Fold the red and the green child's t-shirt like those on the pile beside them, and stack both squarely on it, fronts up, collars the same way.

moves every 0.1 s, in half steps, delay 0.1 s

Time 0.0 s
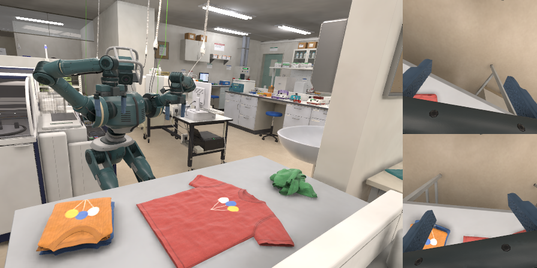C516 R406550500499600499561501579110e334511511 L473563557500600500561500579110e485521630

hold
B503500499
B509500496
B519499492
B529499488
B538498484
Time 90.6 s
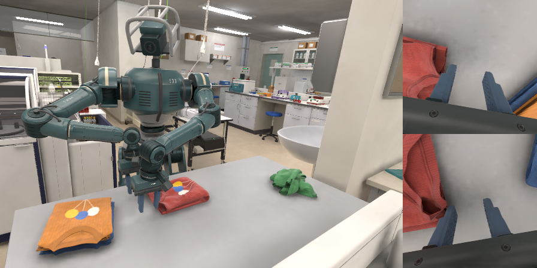C516 R447612445508599488416500446046e370547437 L465612419492599512416500446045e515538470

R503472505500500500504 L508476498500500500505
R505470505 L510472498
R505472505 L510472500
R505482505 L508482500
hold
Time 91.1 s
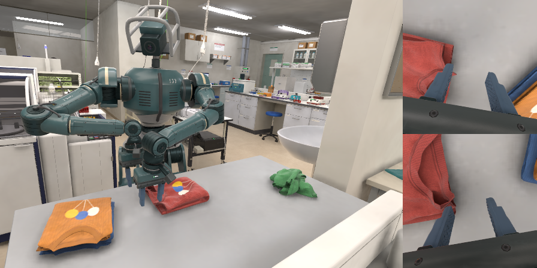C516 R448605446508599488416500446050e371545436 L468605419493599512416500445050e518534469

hold
hold
R515504511502500500503 L512504510500500500503
R529506520502498500505 L527508519502500498505
R538508524 L535510521503500495500
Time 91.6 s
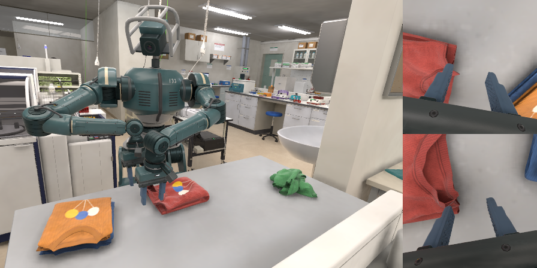C516 R453606449508599489417501445055e375546435 L471606421494599512416501446055e521535470

R536508525502500498503 L535508521
R536508525e541510493 L533508521503500495500
R536508525 L533508521503500495505
R536506525502498500500 L533508521
R534506523 L531508520503500497500
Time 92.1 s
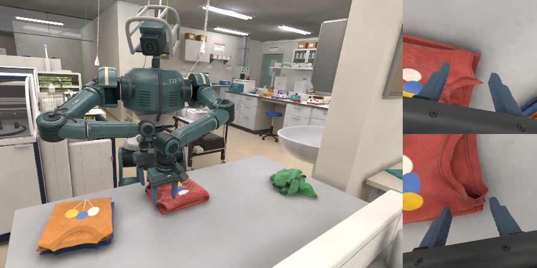C516 R462608455510599490417502445058e386550434 L480608426497599514416505446060e530534472

R522504514502500498500 L519504512
R507502505500500498503
L500500500
R500500500500500500500
hold
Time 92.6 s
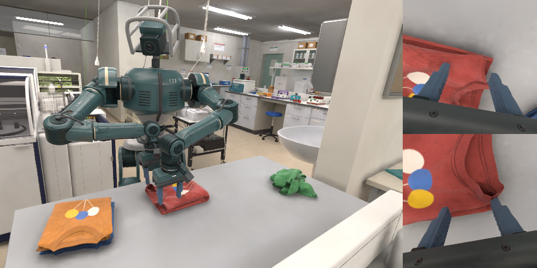C516 R464609457510599490417503445061e389551434 L482609428498599515416506446060e532534473

hold
R502508500 L500508502
R502516500 L503516503
R504520501 L505520503500500498500
R504520501498500502500 L507520503
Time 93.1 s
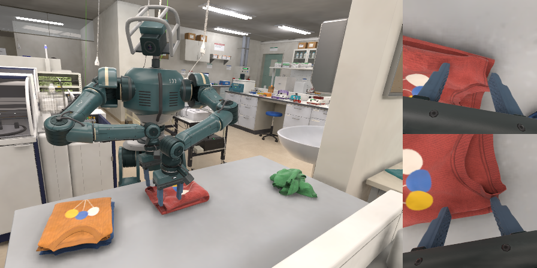C516 R465612457510599490417503445061e390552434 L483612428498599515416507446060e532536473

R504518501 L505520503
R502518500498502500497 L505518503
R502512500500502500509 L502510502
hold
L500500500
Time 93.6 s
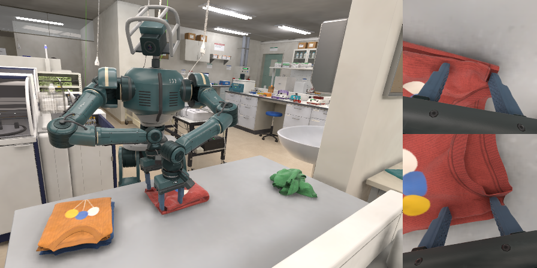C516 R466615457509599490416502446060e391554435 L484615429499599515416507446060e532537474

hold
hold
hold
L500502500
R500504500 L500504502
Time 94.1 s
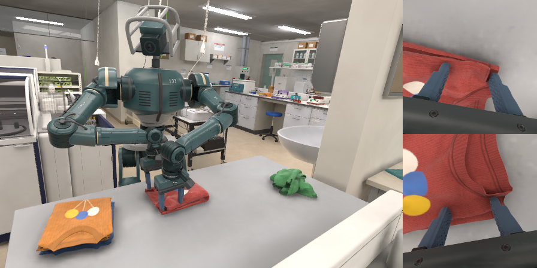C516 R466615457509599490416502446060e391554435 L484615429499599515416507446060e532538474

R500506500 L500508502
R500506500 L500508502
R500506500 L500508500
R502508500 L498508500
L498508502
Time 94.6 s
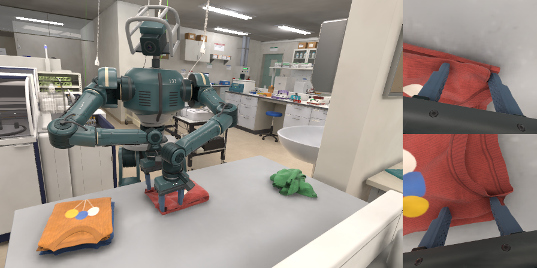C516 R466617457509599490416502446060e391555435 L483617429498599515416507446060e532539474

R500506498 L500508502
R500506498
L500506502
R500504500500500500492 L500508502500500500490
L502508502500500500490
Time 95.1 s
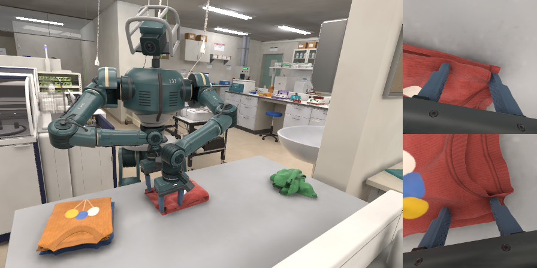C516 R466617457509599489416502446059e391555435 L483618429498599515416507446059e532539474

R502506500
L500506502500500500503
R500504500500500500494 L500506502500500500496
R500504500 L502508500
hold
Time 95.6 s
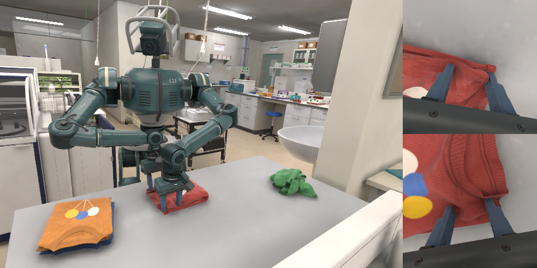C516 R466617456509599489416501446046e392555435 L484618429498599515416507446047e532539474

R502506502
R502506500502500500494 L500508502502500500493
hold
R500506500
hold
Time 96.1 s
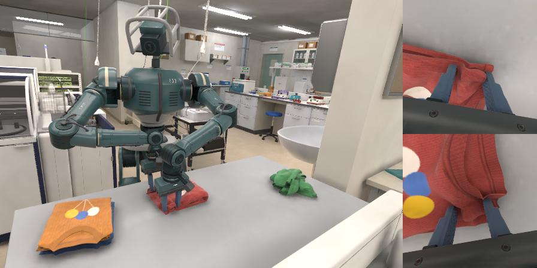C516 R466617457509599489416501446041e392555435 L484618430498599515416507446041e532539474

R500506500502500500493 L502506502500500500494
L502508502
hold
hold
R500506502500500500494 L500508500500500500493
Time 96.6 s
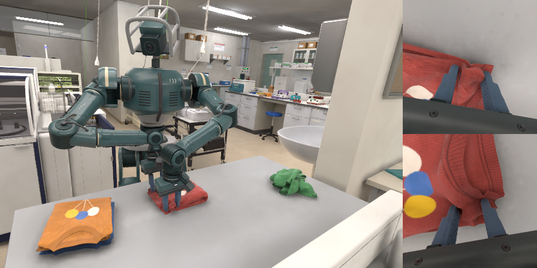C516 R466617457509599489416501446030e392555435 L484618430498599515416507446031e532539474

hold
L500508502
R500506500
R500506500502500500493 L502506500500500500493
hold
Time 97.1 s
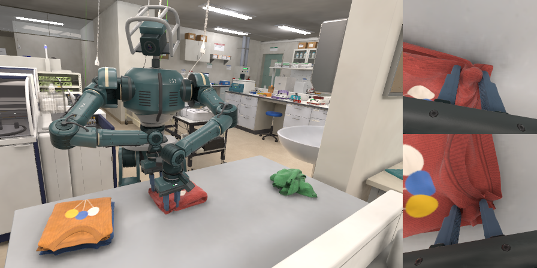C516 R466617457509599489416501446023e392555435 L484618430499599515416507446023e532539474

L500508500
R500500498500500500500 L500502498
hold
hold
R500504500 L500502500
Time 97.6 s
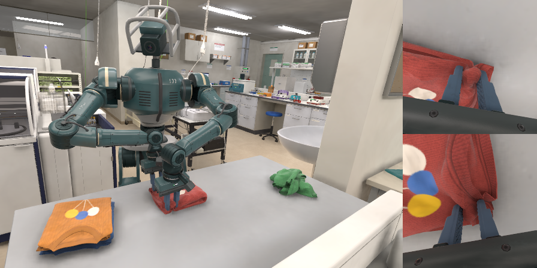C516 R466617456509599489416502445023e392555435 L484617430499599515416507446023e532539474

hold
hold
hold
L500504500
R500504500 L500506500
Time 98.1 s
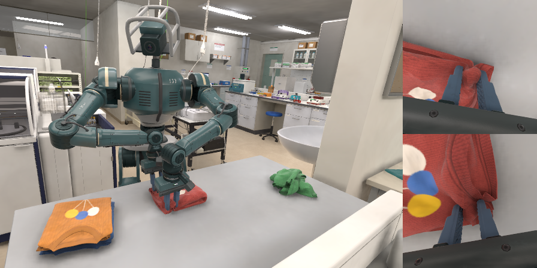C516 R466617457509599489416502446023e392555435 L484617430499599515416507446023e532539474

R500506500 L500508500
hold
hold
R500506500
L500508500
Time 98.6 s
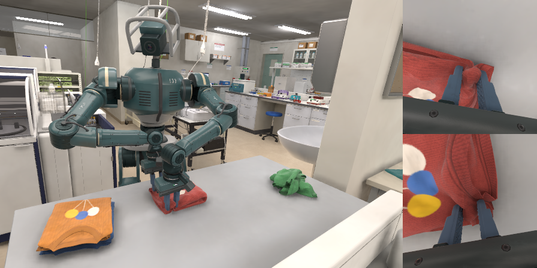C516 R466617457509599489416501446023e392555435 L484618430499599515416507446023e532539474

hold
R500506498500500500490 L500508500500500500491
R500506498502500500490
R500506500
hold
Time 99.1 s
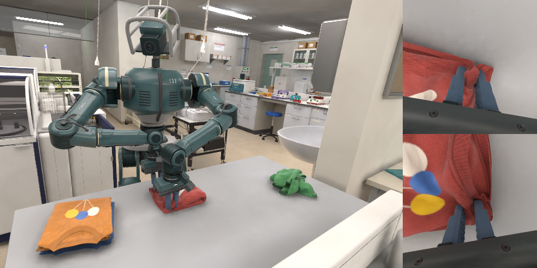C516 R466617456510599489416502445015e391555435 L484618430499599515416507446016e532539474

R500508500500500502495 L502508502500500500494
R500506500500500502495
hold
L500508500
R498508500500500500493 L500508500500500500493
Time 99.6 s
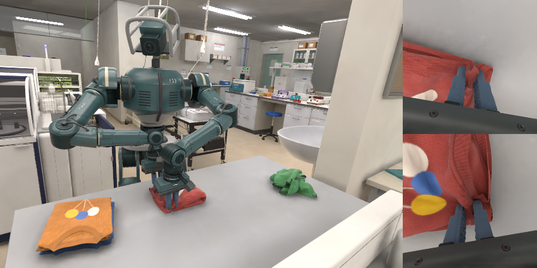C516 R467617456509599489416501445010e392555435 L484617430499599516416508446011e532539474

R498508500500500500493
R498508502
L502508500
R498506500502500502495 L502508500500500500495
hold
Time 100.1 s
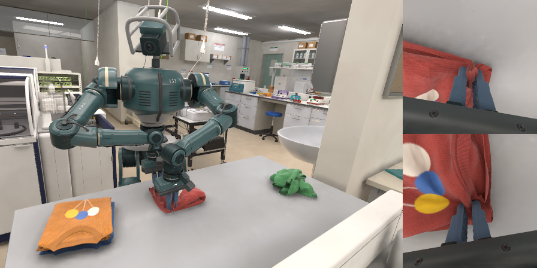C516 R467617456509599488416501445009e392555435 L484617430499599516416508446010e532539474

R498508500
hold
hold
hold
hold
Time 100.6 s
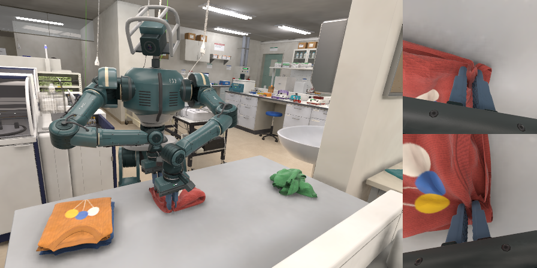C516 R467617456509599489416501445009e392555435 L484617430499599516416508446010e532539474

hold
hold
hold
hold
hold
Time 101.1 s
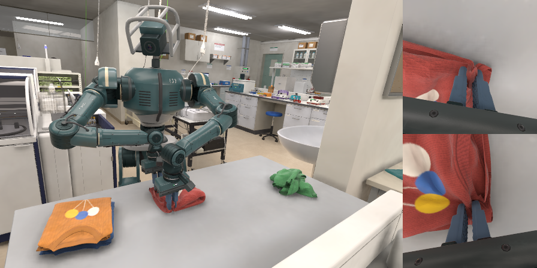C516 R467617456509599489416501445009e392555435 L484617430499599516416508446010e532539474

R500500502 L502500502
R501492504 L504492501498500500500
R503482503 L507482503
R503470503 L507472503498500502500
R505462505 L507462503
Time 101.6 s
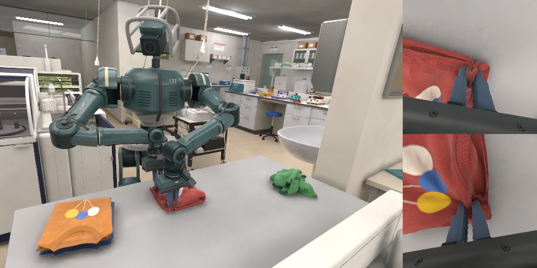C516 R467613457509599489416501445008e393554435 L485614430498599515416506445010e535537475

R507458505500500502500 L507456503498502502500
R505460505 L509458502497500503500
R505466503 L507466505498500502500
R503474503 L505474503
R502482502 L502482502500500502500
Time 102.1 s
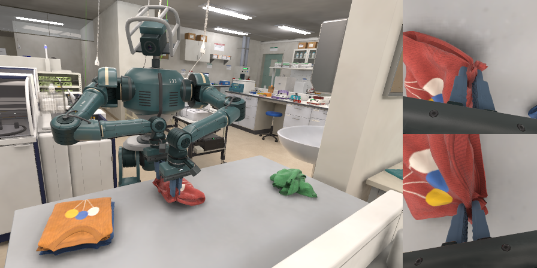C516 R469603458508599489416501445008e396550433 L487603431496599514416504446010e540531476

R502490502
R500498500 L502498500
hold
L500500500
hold
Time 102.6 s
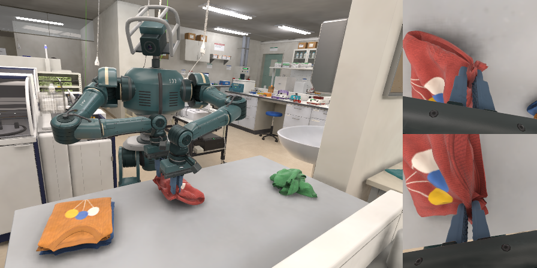C516 R469602458508599489416501445008e396550433 L487603431495599514416503446010e540531476

R500500500
R502494502 L502496500
R505488503498500500500 L502488502498500500500
R508480506498498502500 L505478505498498500500
R510470508 L508470506
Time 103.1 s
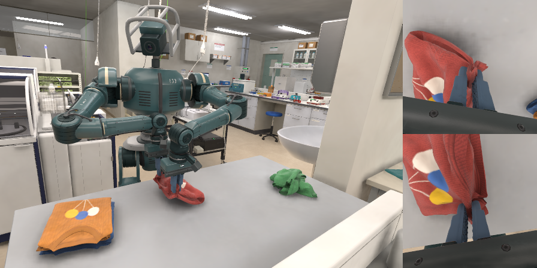C516 R470599459507599489417500445008e398549432 L488599432495599512417503445009e542529477

R510462508500496500500 L510462508498496502500
R508458508 L512458510498496502500
R508458508500496500500 L511456512498496502500
R506458507498494500500 L511458514498496502500
R501458504498490500500 L511458514500490502500
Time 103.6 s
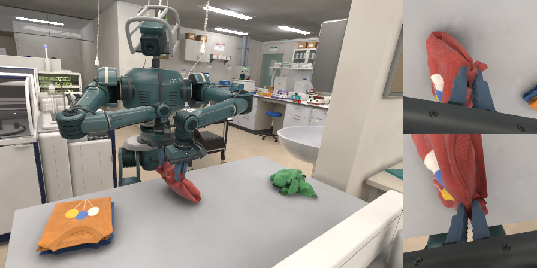C516 R472589461508599488419500442008e403544431 L490589434493599511418500442009e548524480

R497460503500484500500 L512458516500484502500
R493460504500478500500 L510458518500478500500
R488460503500476500500 L509460521500476500500
R486462503500476500500 L509462523500476500500
R486466501500476500500 L508466525502476500500
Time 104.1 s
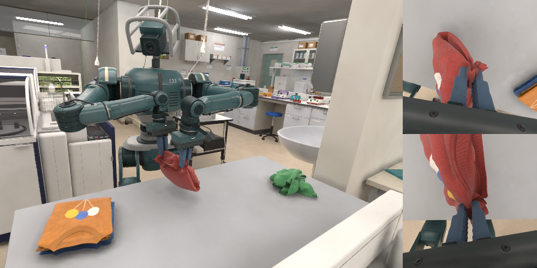C516 R469577462510599490433500426008e401538429 L493577440490599509432500426009e554518485

R488470501500474500500 L506470525502474500500
R488478501500474500500 L505478523500474500500
R489482498500474500500 L505482521500474500500
R489484498500474500500 L503484522500476500500
R489486498500474500500 L503486522500476500500
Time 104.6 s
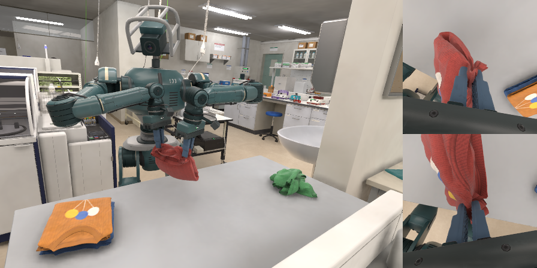C516 R467571462512599493450500413008e397534429 L494572446488599506449500414009e559515489

R489488498500476500500 L501488522500474500500
R489488496500476500500 L501488522500474502500
R489490496500474500500 L501490524500474502500
R489490496500474500500 L499492525502476500500
R491492498500476500500 L497492523502476500500
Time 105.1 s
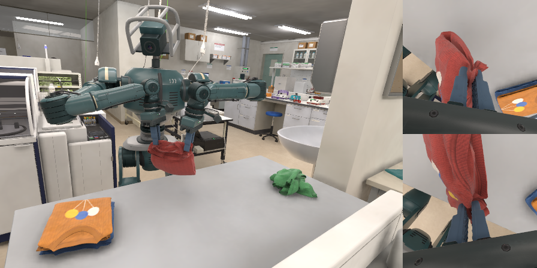C516 R464568461513599496474500404008e393532429 L495569453487599504473500404009e563513494

R491494498498476500500 L497494523500474500500
R493496497500474500500 L497496523500474500500
R493496497500474500500 L497496523500476500500e507484513
R493496497500476500500e486492501 L495496524500476500500e507486513
R494496499500476500500 L496496526500474500500
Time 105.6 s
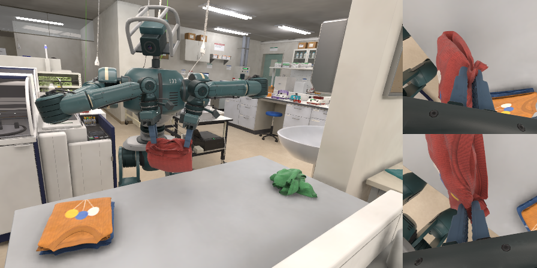C516 R462567460513599499496500400007e389532429 L494567459486599500496500400009e565510497

R494496499500474500500 L494498526500474500500
R494498499500474500500 L493498524500474500500
R495498497500476500500 L491498525500476502500
R495498497500478500500 L491498525500478502500
R496498499500480500500 L491498523502480500500e495466505
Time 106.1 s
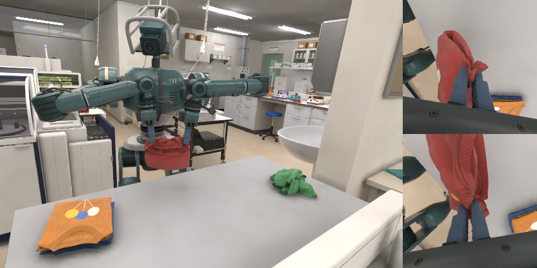C516 R460566460513599502518500402007e387531429 L492567466486599497518500402009e567509499

R496500499500480500500 L487500523502484500500e476398514
R496500499500482500500 L481500525502488500500e445344521
R498498500500484500500 L490498521500484500500e420326535
R498498500500486498500 L502498510498480500500e428370535
R500500500500488500500 L507498505498484500500e458434524
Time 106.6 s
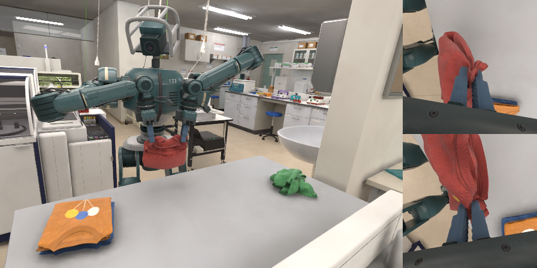C516 R459566460513599504533500406007e386531429 L490567470487599495533500406009e553475505

R500500498500492500500 L503500503500492500500
L500500502
R500500500
hold
hold
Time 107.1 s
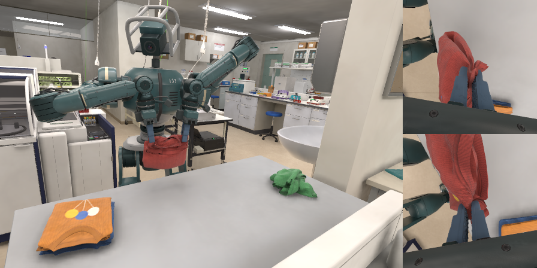C516 R459566460513599504535500406007e386532429 L490567471487599495534500406009e551472506

hold
hold
hold
hold
hold
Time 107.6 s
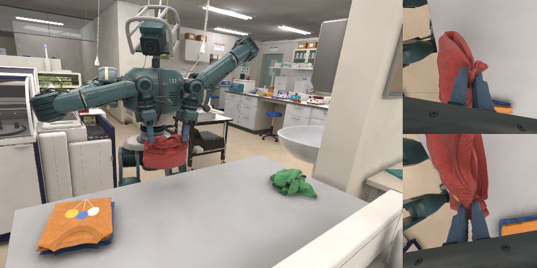C516 R459566460513599504535500406007e386532429 L490567471487599495534500406009e551472506

hold
B500498500
B501495500
B502491500
B503487500
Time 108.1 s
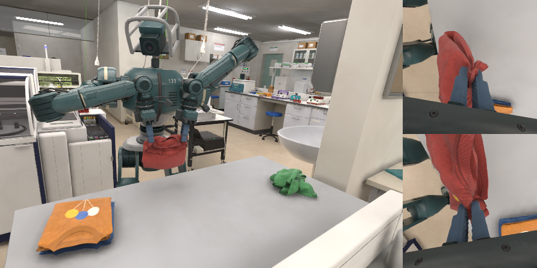C516 R458566459513599504535500406007e384532428 L488567470487599495534500406009e549472505

B504483500
B504479500
B505476500
B506473500
B507470500
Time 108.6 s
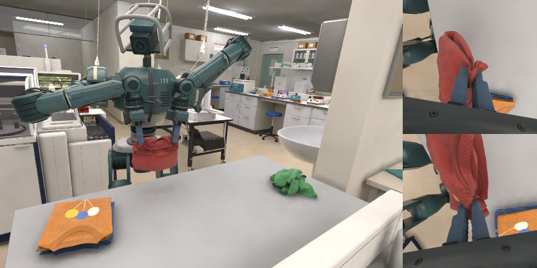C516 R448566452513599504535500406007e374532422 L478567464487599495534500406009e539472499

B507467500
B507465500
B507463500
B508462500
B508462500
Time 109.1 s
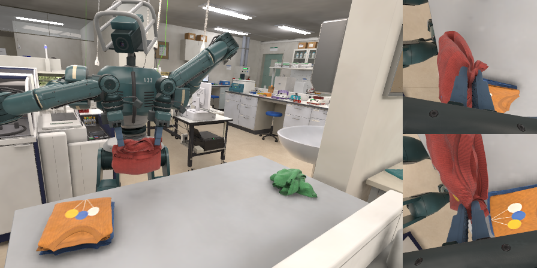C516 R431566442513599504535500406007e357532412 L462567453487599495534500406009e523472489

B509462500
B508461500
B508462500
B508463500
B508464500
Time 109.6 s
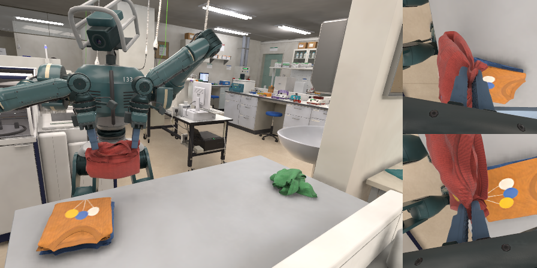C516 R413566431513599504535500406007e340532400 L444567442487599495534500406009e505472477

B507466500
B507468500
B506471500
B505474500
B505477500
